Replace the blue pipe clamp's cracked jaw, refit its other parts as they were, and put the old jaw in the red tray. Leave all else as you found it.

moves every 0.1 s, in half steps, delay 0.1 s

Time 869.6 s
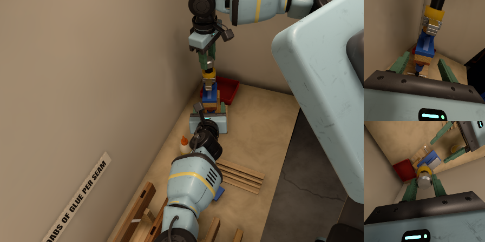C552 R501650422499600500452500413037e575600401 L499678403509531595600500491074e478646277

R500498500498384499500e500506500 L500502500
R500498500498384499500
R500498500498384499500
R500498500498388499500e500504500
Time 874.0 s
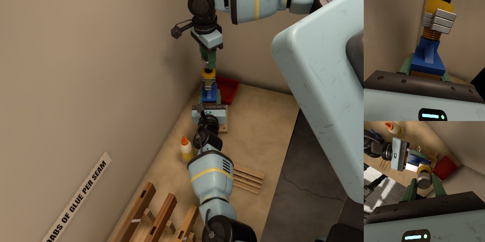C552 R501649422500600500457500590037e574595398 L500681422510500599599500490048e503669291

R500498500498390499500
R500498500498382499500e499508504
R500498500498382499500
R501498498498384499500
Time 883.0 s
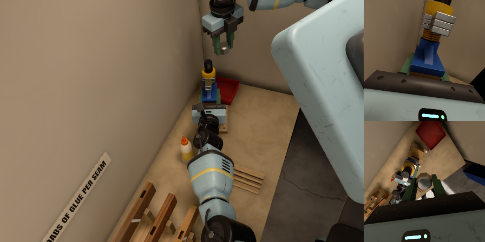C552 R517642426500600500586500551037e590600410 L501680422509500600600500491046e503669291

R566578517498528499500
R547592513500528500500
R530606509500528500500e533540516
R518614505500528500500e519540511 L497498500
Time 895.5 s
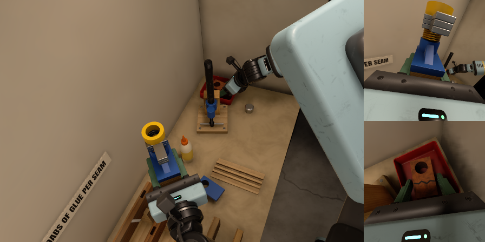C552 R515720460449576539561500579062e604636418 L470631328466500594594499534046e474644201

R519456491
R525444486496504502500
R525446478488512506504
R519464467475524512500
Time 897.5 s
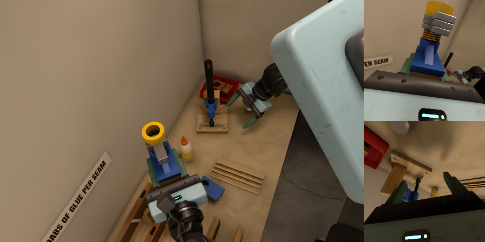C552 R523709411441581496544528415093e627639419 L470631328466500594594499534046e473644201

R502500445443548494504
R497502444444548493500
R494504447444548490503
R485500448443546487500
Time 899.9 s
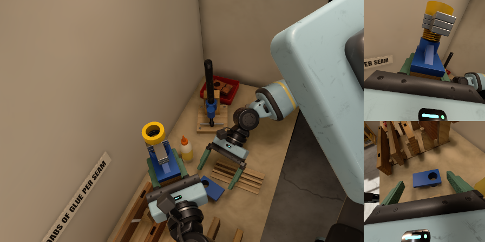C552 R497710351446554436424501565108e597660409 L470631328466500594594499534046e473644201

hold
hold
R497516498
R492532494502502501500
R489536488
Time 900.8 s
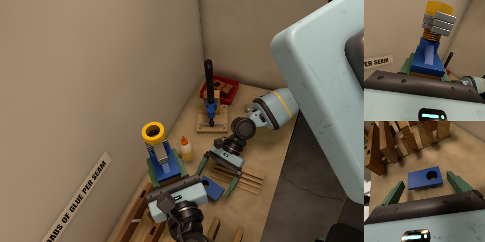C552 R493719347445554437425500566108e592666404 L470631328466500594594499534046e473644201

R484516481
R491510489
hold
hold
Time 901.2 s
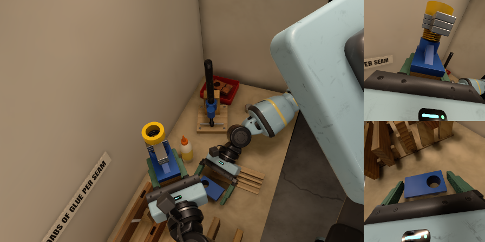C552 R490722344445554437425500566108e589668401 L470631328466500594594499534046e473644201

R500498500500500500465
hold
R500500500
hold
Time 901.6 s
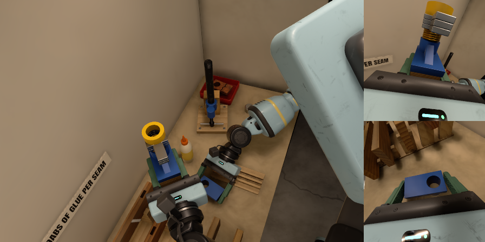C552 R490722344445555437425500566085e589667401 L470631328466500594594499534046e473644201

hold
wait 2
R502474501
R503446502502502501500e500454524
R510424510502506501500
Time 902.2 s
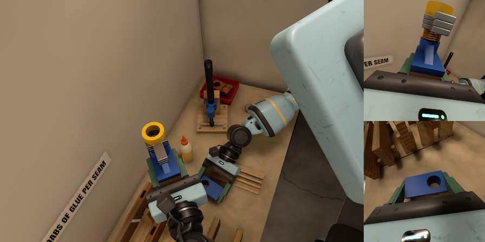C552 R491720344445555437425500566085e590666402 L470631328466500594594499534046e473644201

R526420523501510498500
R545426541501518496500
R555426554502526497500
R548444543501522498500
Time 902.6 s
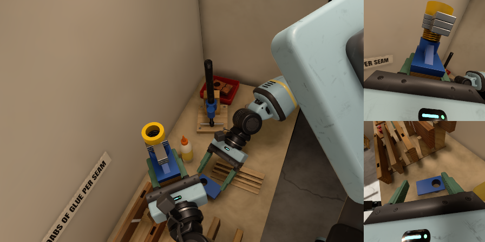C552 R496703349440556443431500572076e595650412 L470631328466500594594499534046e474644201

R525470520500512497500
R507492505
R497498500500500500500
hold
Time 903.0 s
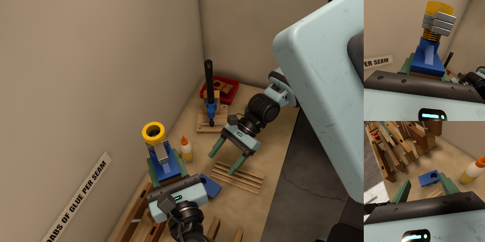C552 R502695355435557450439500579073e603642416 L470631328466500594594499534046e474644201

hold
R494518498499494502511
R484538499499486502528
R478552499499482502500
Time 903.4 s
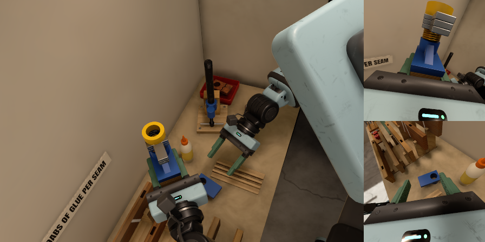C552 R501698355436556448437500577088e601645415 L470631328466500594594499534046e474644201

R477558498497480500514
R481550496496482502500
R485534497498486503500
R493518500
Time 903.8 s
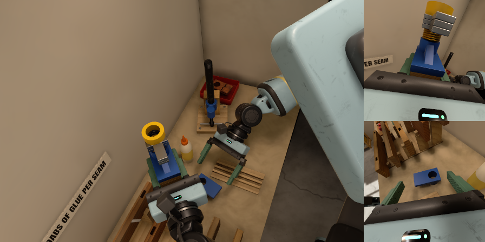C552 R496709355443554438427501568110e597658409 L470631328466500594594499534046e474644201

R497506500502498501500
hold
hold
hold
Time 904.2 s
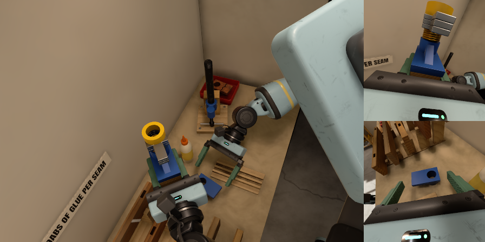C552 R496711355444554437425500566110e597659409 L470631328466500594594499534046e474644201

R494520491
R485538482
R480540473
R473532472
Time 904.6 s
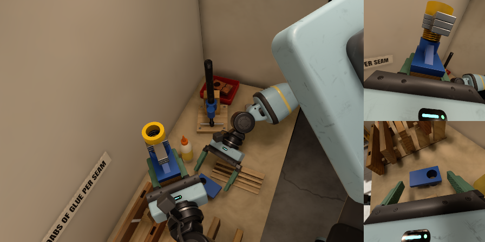C552 R494716352444554437425500566110e595662407 L470631328466500594594499534046e474644201

R475526470
R480522473
R489514485
R496504495
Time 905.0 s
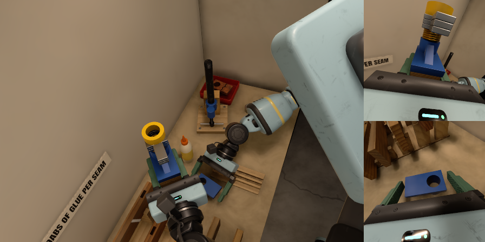C552 R488722346445555437425500566110e589666402 L470631328466500594594499534046e474644201

hold
hold
R500500500500500500463
hold
hold
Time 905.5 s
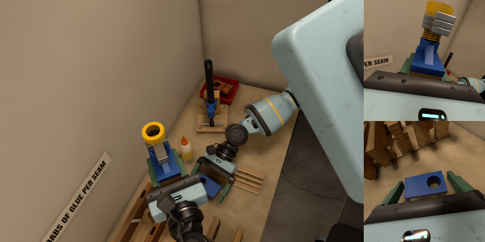C552 R488722346444555437425500566104e588667401 L470631328466500594594499534046e474644201

hold
hold
hold
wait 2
R502474501
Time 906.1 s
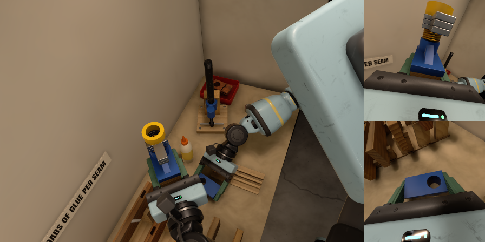C552 R488722346444555437425500566085e588667401 L470631328466500594594499534046e474644201

R502448501502498501500e498458523
R503434507509494509500
R506436512517488514500
R509448521532478527500
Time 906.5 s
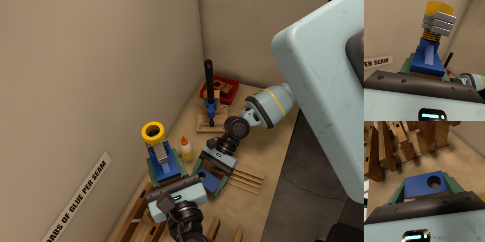C552 R489710347444556439422491563085e588657406 L470631328466500594594499534046e474644201

R512460528543470540500
R514468529547466545500
R513466531550466547500e525476520
R513466531551466546500e525474520
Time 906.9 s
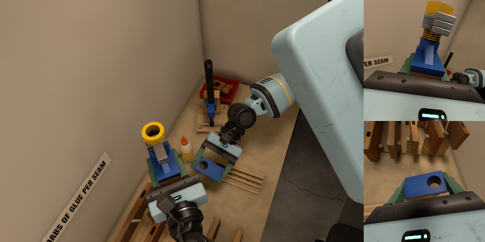C552 R491702353441558444419453536085e592653410 L470631328466500594594499534046e474644201

R514466532551464543500e527478517
R514466532551464543500e527478514
R513466531552464541500e527476514
R513468531553464540500e524476514
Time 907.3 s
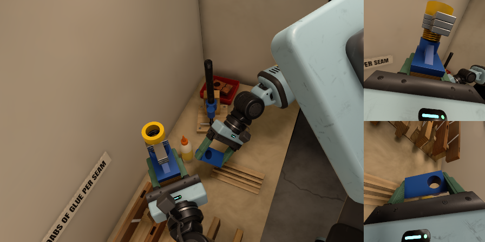C552 R494694361436559451440422484085e599647414 L470631328466500594594499534046e474644201

R514468532554462538500
R514468532555464536500
R513464531555464536500
R514466529556464535500
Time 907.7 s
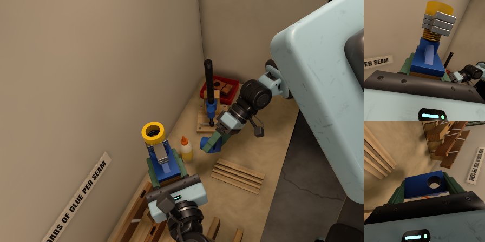C552 R497688367432560457469424443085e604643417 L470631328466500594594499534046e473644201

R514468532557462533500e523468509
R514466532559462531500
R513466531559462531500
R515470530558462529500
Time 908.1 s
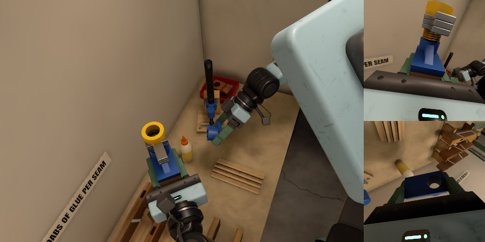C552 R500681374429561464506455411085e609637419 L470631328466500594594499534046e474644201

R514466532559464527500
R514466532562464526500
R514466529562462526500e524470504
R513466531562462524500
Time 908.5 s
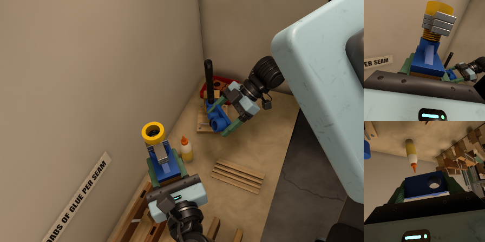C552 R503673381425561473541509409085e616630420 L470631328466500594594499534046e473644201

R514466532563462522500
R514466532562462519500
R514466532562464519500
R515466530563464518500
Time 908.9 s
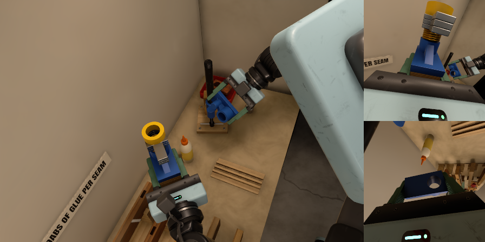C552 R506666388423561479557550435085e620626420 L470631328466500594594499534046e473644201

R514466532565462516500
R514466532566462514500e521476498
R514466532566464514500e524476497
R514464532565464512500
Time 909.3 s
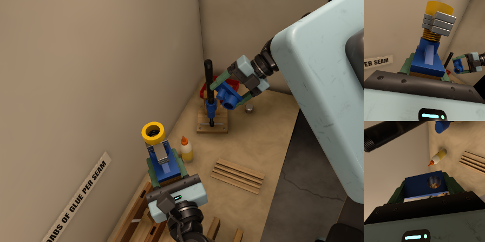C552 R509659395421560488561577485085e626622420 L470631328466500594594499534046e474644201

R514466532566462510500
R514466529565462509500
R515466530566464507500
R514464532567464506500
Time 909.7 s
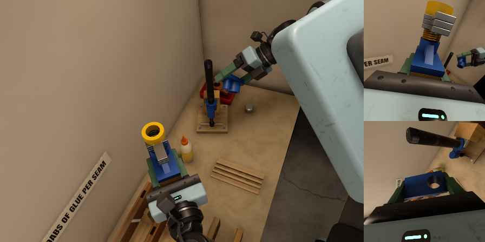C552 R512652402420559495553575541085e631618420 L470631328466500594594499534046e474644201

R514464532565464504500
R514466532567464503500
R515466530568464501500
R514466529565466502500
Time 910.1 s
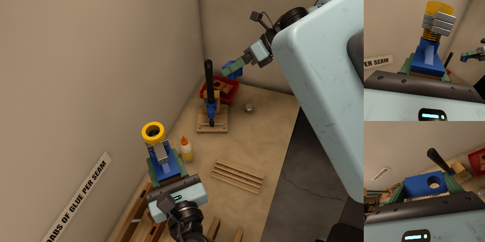C552 R515645409419558503533542584085e635616419 L470631328466500594594499534046e474644201

R512468528559468503500e520488497
R509474521546476501500
R508482513532484500500
R505490506516492501500
